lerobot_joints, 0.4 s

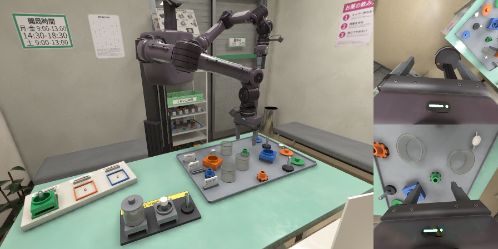R joints 83 25 -103 80 -73 -4 77, 519 -113 87, 1 0 -100, -93 37 -1, 78. L joints 145 43 -137 100 -80 36 134, 483 286 376, 0 0 -100, 0 -100 0, 110. Torso joints 844. Base. Camera 698 -882 452, -51 79 -35, 85 53 -5
{"right_j1.pos": 83.1, "right_j2.pos": 24.5, "right_j3.pos": -103.1, "right_j4.pos": 79.6, "right_j5.pos": -72.9, "right_j6.pos": -3.8, "right_j7.pos": 77.1, "right_grip.pos": 71, "left_j1.pos": 145.2, "left_j2.pos": 42.6, "left_j3.pos": -136.5, "left_j4.pos": 100.0, "left_j5.pos": -80.1, "left_j6.pos": 36.0, "left_j7.pos": 134.3, "left_grip.pos": 100, "t1.pos": 843.8, "forward.pos": 0.0, "left.pos": 0.0, "turn_left.pos": 0.0}

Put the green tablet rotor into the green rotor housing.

{"right_j1.pos": 81.5, "right_j2.pos": 23.9, "right_j3.pos": -103.7, "right_j4.pos": 77.8, "right_j5.pos": -71.4, "right_j6.pos": -4.5, "right_j7.pos": 76.0, "right_grip.pos": 35, "left_j1.pos": 145.1, "left_j2.pos": 42.5, "left_j3.pos": -136.5, "left_j4.pos": 99.9, "left_j5.pos": -80.1, "left_j6.pos": 36.0, "left_j7.pos": 134.3, "left_grip.pos": 100, "t1.pos": 843.8, "forward.pos": 0.0, "left.pos": 0.2, "turn_left.pos": 0.0}
